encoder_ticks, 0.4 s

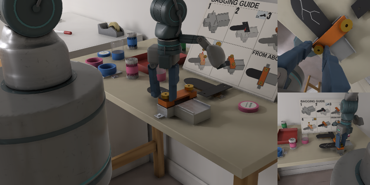R joints 14 38 135 0 7 145, 390 -88 63, 0 0 -100, 36 -93 0, 35. Torso joints 255. Camera -360 -749 514, 63 67 -40, 71 -70 -6
2205,2476,3582,2045,2131,3702,35,255

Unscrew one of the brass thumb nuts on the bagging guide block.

2206,2475,3591,2056,2124,3895,15,255
